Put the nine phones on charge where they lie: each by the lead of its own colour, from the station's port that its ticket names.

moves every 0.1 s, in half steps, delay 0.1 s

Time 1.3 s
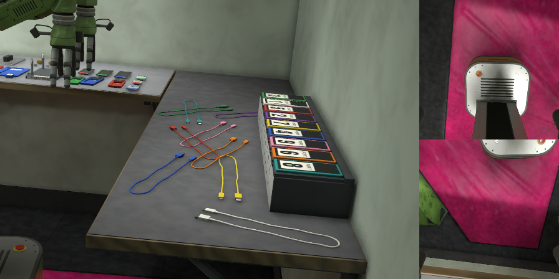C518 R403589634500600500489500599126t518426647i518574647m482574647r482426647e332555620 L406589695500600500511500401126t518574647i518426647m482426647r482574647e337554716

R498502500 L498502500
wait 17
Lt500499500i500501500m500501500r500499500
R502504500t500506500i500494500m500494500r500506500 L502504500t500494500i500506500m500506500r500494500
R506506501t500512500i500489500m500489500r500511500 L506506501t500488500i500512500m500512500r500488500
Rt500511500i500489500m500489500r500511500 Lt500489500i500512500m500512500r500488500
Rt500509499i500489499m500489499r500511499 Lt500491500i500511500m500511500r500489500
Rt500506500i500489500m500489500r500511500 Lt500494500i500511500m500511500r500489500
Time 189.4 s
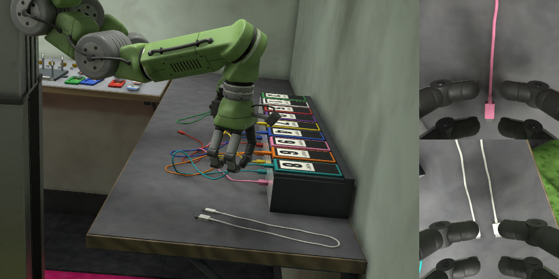C518 R518601505500600501458501409015t518484630i518516631m482516630r482484631e448553535 L526622662500600500410500545016t519515630i518484630m482484630r482516630e451569644

R493556495500482500500
R496560498500492500500
R498550500
R500528500
R498510500
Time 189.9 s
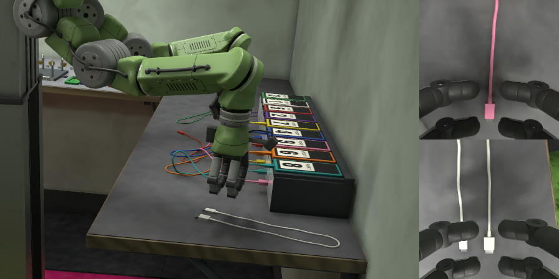C518 R518614504500600501470501405015t518484630i518516631m482516630r482484631e447558535 L526622662501600500410501545016t519515630i518484630m482484630r482516630e451569644

hold
hold
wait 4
R498502502
hold
hold
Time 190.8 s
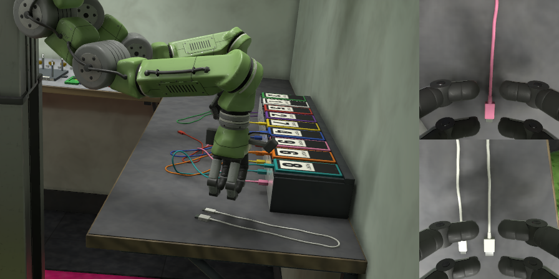C518 R518614504500600501470501405015t518484630i518516631m482516630r482484631e447559535 L526622662501600500410501545016t519515630i518484630m482484630r482516630e451569644

R498500500
L498508500
L496520500
L496532498
L496536498498502502500
L496534498
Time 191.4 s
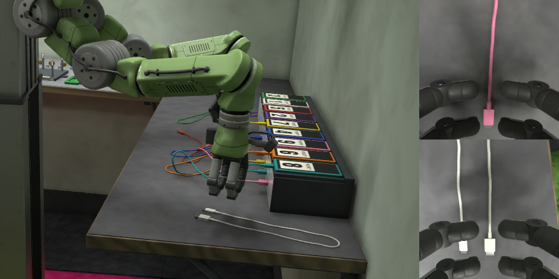C518 R518614504500600501470501405015t518484630i518516631m482516630r482484631e447559535 L526626661500600500410500544016t519515630i518484630m482484630r482516630e451570643

L498528500500500500500
L498520498
L498514498
L498508500
hold
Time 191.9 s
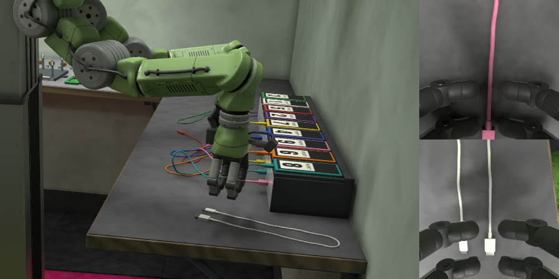C518 R518614504500600501470501405015t518484630i518516631m482516630r482484631e447559535 L525632661499600499411500545016t519515630i518484630m482485630r482516630e451572643

Lr500499501
Re502512500 Lm500500501e498510500
hold
hold
hold
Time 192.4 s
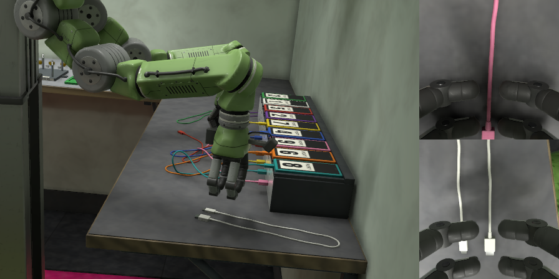C518 R518614504500600501470501405015t518484630i518516631m482516630r482484631e447560535 L525632661500600499411500545016t519515630i518484630m482485630r482516630e451573643

Lt500496500i500505500m500505500r500495500
hold
Lt500496500m500505500r500495500
Lt500497500i500505500m500505500r500495500
Lt500497500i500505500m500505500r500495500
Lt500497500
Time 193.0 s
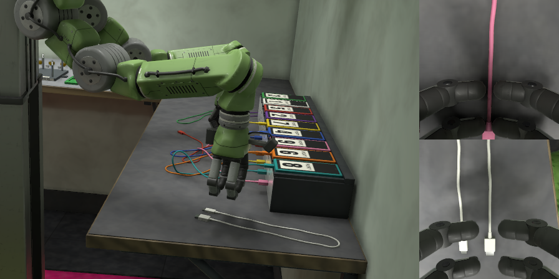C518 R518614504500600501470501405015t518484630i518516631m482516630r482484631e447560535 L525632661500600499411500545005t519510630i518490630m482490630r482510630e451573643

Lt500496500i500505500m500505500r500495500
Lt500496500i500505500m500499500r500501500
Lt500496500i500505500m500499500r500501500
Lt500498500i500503500
Lt500497497i500505496m500506497r500494497
Lt500496496i500507495m500508496r500492496
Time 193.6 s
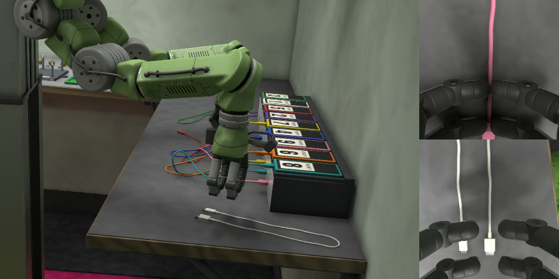C518 R518614504500600501470501405015t518484630i518516631m482516630r482484631e447560535 L525632661500600499411500545000t519508632i518493632m482491631r482509631e451573643

L498500500t500496497m500507497r500493497
L498492500i500506497
L498486500i500507496
L498480500m500507496r500493496
L498478500t500495497i500508495m500508496r500492496
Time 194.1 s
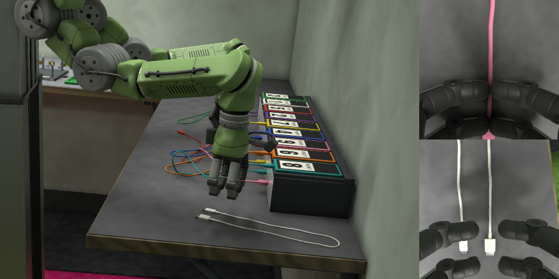C518 R518614504500600501470501405015t518484630i518516631m482516630r482484631e447560535 L525630661500600499411500545000t519508631i518493631m482492631r482508631e451572643

L498478502i500509494m500509495r500491495
L498484500t500494496i500510494
Lt499493496i500511494m500510494r500490494
Li500512493m500511493r500489493
Lt500492495i500512492m500512493r500488493
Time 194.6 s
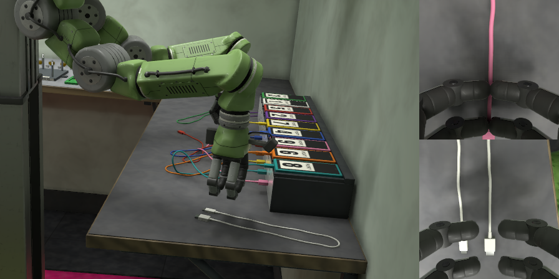C518 R518614504500600501470501405015t518484630i518516631m482516630r482484631e447560535 L525625661500600499411500545000t519508631i518493631m482493631r482508631e451571643

Li500513491m500513492r500487492
L498488498500504500500t500491494i500514491
L499466494500512500500i500515490m500514491r500486491
L499442490500520500500t500490493m500515490r500485490
L498422484500526500500i500516489r500484490
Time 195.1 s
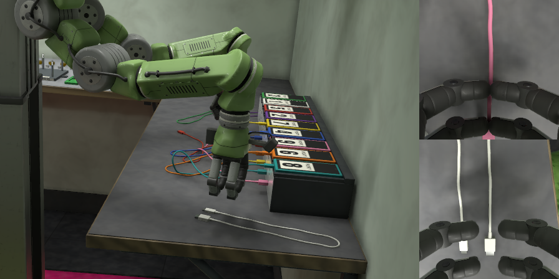C518 R518614504500600501470501405015t518484630i518516631m482516630r482484631e447560535 L525620660500600499414500550000t518507631i518493631m482493631r482508630e451570643

L498416476498530500500t500489492i500517488m500516489r500484489
L497422466498534500500i500518488m500517489r500483489
L497440450500534502500t500488492i500518487m500518488r500482488
L499464428500534502500t500488491i500519486m500518487r500482487
L497486412498532502500t500487491i500520486m500519487r500481487
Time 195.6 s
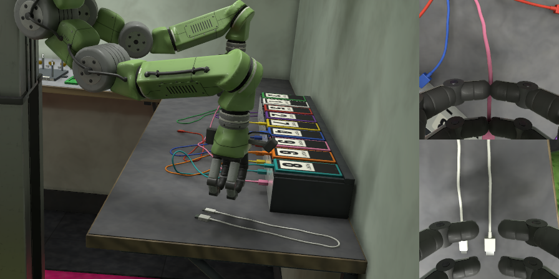C518 R518614504500600501470501405015t518484630i518516631m482516630r482484631e447560535 L525601650499600499432500574000t518507631i518494631m482493630r482508630e452560641

L497496404498532502500i500520485m500520486r500480486
L496500402498534502500t500486490i500521484m500520485
L496502400498534500500i500522484m500521485r500479485
L498502400498532500500t500485489i500522483m500522484r500478484
L498502400498532500500i500523482m500522483
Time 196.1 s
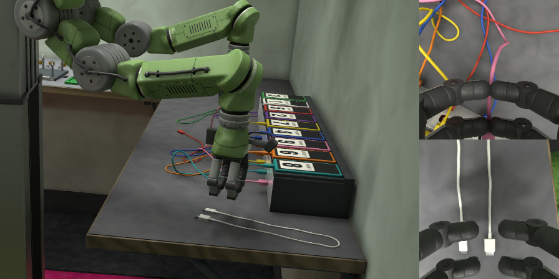C518 R518614504500600501470501405015t518484630i518516631m482516630r482484631e447560535 L525599623498600499458500591000t518507631i518494631m482493630r482508630e452558635

L496502400498534500500t500484488i500524481m500523482r500477482
L496502402498534500500m500524482r500476482
L496506402498532500500i500525480m500524481r500476481
L497512404498532500500t500483487i500526479m500525480r500475480
L501520409498530500500
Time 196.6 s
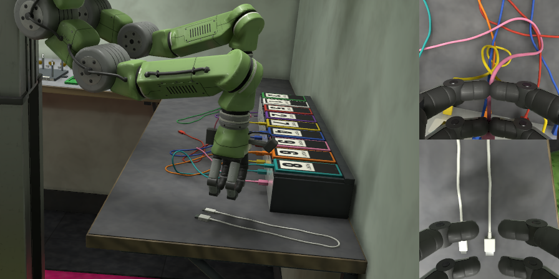C518 R518614504500600501470501405015t518484630i518516631m482516630r482484631e447560535 L524600596497600500489499599000t519507631i518494631m482493630r482508630e457558625

L506528419498524500500t500482486i500527478m500526479r500474479
L512532437498516500500i500527477
L518534460498508500500t500482485i500528476m500527478r500473478e522496478
L522526478498504498500t500481485m500528477r500472477e519494486
L519516492t500481484i500529475m500528476r500472476e517498492
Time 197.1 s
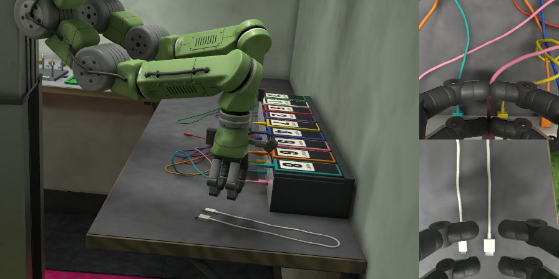C518 R518614504500600501470501405015t518484630i518516631m482516630r482484631e447560535 L527608578495600501506499600000t519507630i518494631m482493630r482508630e463558616

L514508501t500480484i500529474m500529476r500471476
Lt500480483i500530473m500529475r500471475
hold
Lm500530474r500470474
hold
hold
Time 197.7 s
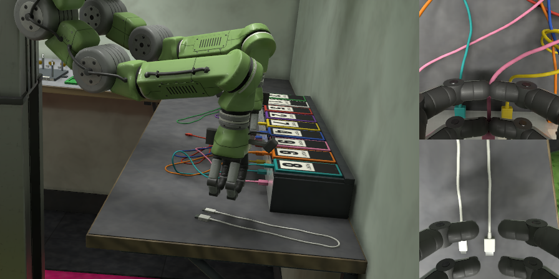C518 R518614504500600501470501405015t518484630i518516631m482516630r482484631e447561535 L530609577496600500506500600000t519507630i518494631m482493630r482508630e466558615

hold
L498502502
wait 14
L504502502498500504500
L510502501499500508500
L512502501501500508500
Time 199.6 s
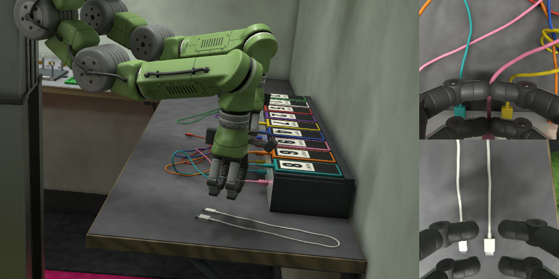C518 R518614504500600501470501405015t518484630i518516631m482516630r482484631e447561535 L531609578494600500506501600000t519506630i518494631m482493630r482508630e467558615

L510502501
L508502501
L506500501
L506500501
L508500501
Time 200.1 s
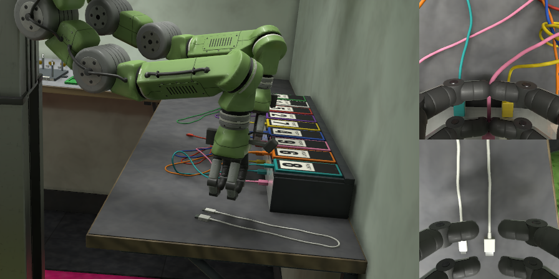C518 R518614504500600501470501405015t518484630i518516631m482516630r482484631e447561535 L534610577491600500506500600000t519506630i518494631m482493630r482508630e471555613

L512500501
L516500500
L520500500
L520498502
hold
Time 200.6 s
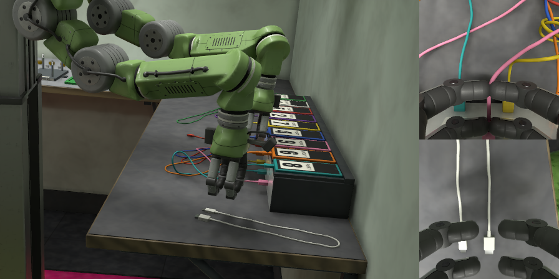C518 R517614504500600501470501405015t518484630i518516631m482516630r482484631e447561535 L536610577491600500506500600000t519506630i518494631m482493630r482508630e474554613

L508500503
L500500502
L494500503
L492500503
hold
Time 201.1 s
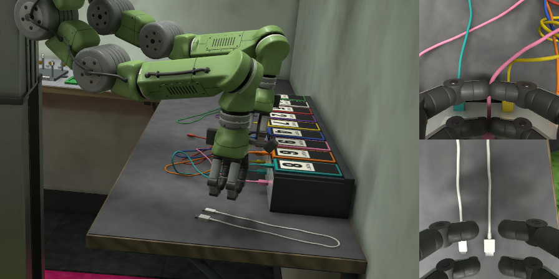C518 R518614504500600501470501405015t518484630i518516631m482516630r482484631e447561535 L536610577492600500506500600000t519506630i518494631m482493630r482508630e473555613

hold
hold
hold
L496502500
hold
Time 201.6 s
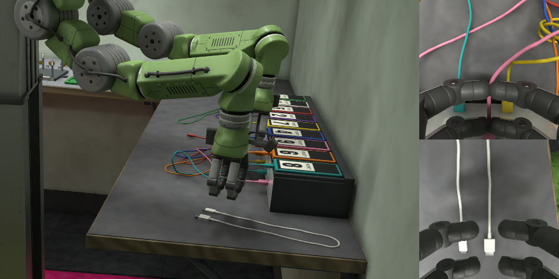C518 R518614504500600501470501405015t518484630i518516631m482516630r482484631e447561535 L535609577492600500506500600000t519506630i518494631m482493630r482508631e472555613

hold
L494500501
Lm500529475r500471475
Lt500486488i500522481m500522482r500478482
Lt500499496i500506494m500506494r500494494
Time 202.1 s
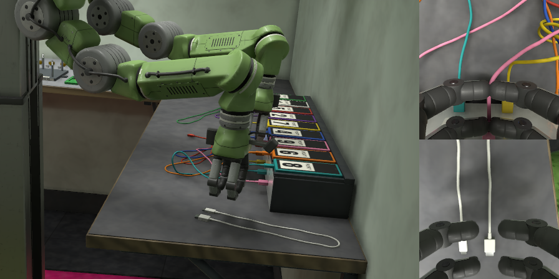C518 R518614504500600501470501405015t518484630i518516631m482516630r482484631e447561535 L535609577492600500506500600000t519507630i518494631m482493630r482508631e472555613

Lt500508500i500493499m500493500r500506500
Lt500509500i500490500m500491500r500508500
Lt500509501i500488501m500490501r500509501
Lt500504501i500494501m500495501r500505501
Lt500500501
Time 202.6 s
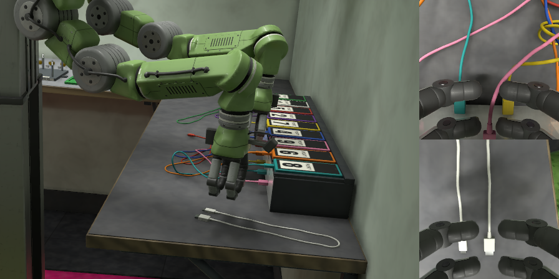C518 R518614504500600501470501405015t518484630i518516631m482516630r482484631e447561535 L534609577492600500506500600016t519517630i518484630m482485630r482515630e472555613

Lt500499500i500501500
L498496502t500499500
L496490502r500499500
L490476505
L483464510500498500500
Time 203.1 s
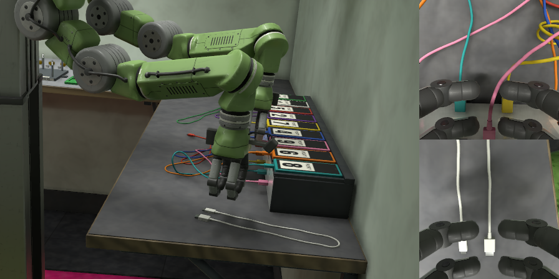C518 R518614504500600501470501405015t518484630i518516631m482516630r482484631e447561535 L534608577492600500506500600016t519516631i518484630m482484631r482516631e472554613

L479462530500494500500
L479468554500492500500
L484482578500488500500
L487494596500486500500
L488500606500484500500
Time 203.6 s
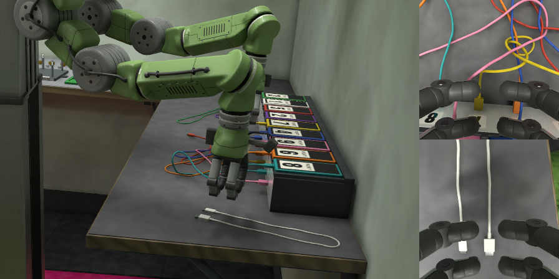C518 R518614504500600501470501405015t518484630i518516631m482516630r482484631e447561535 L530599591493600499498501600016t519516631i518484630m482484631r482515631e466553619

L490502607500482500500
L490504607502482500500
L490504605502484498500
L490502605502484498500
L490502607502484500500
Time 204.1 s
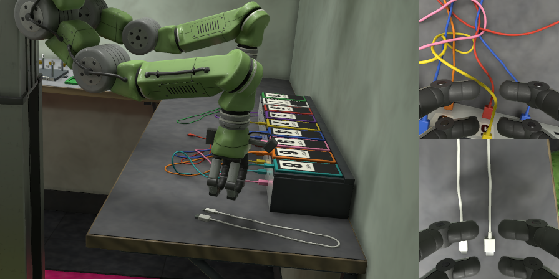C518 R518614504500600501470501405015t518484630i518516631m482516630r482484631e447561535 L528599619494600497482502598016t519516631i518485630m482484631r482515631e458556631

L490502605502484500500
L490502605502482500500e489490527
L490504605504482500500
L490502603504484498500
L490504603502484498500
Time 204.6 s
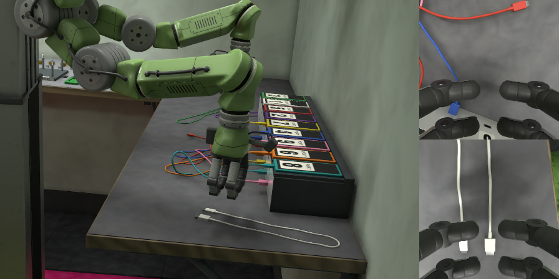C518 R518614504500600501470501405015t518484630i518516631m482516630r482484631e447560535 L526600648495600498467501594016t519516631i518485630m482484631r482515631e454555640

L490504603502484498500
L490508603502484500500
L490516601502484500500
L492524599504484498500
L491532597504484498500
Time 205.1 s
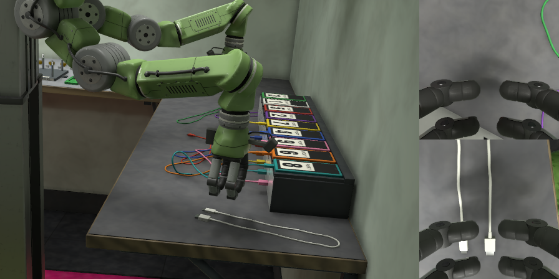C518 R518614504500600501470501405015t518484630i518516631m482516630r482484631e447560535 L524602676497600497453501588016t519516631i518485630m482484631r482515631e455556649

L491534597502484498500
L489536597502484498500e514502541
L489538596502484498500
L491536595504484498500
L491532597504484500500
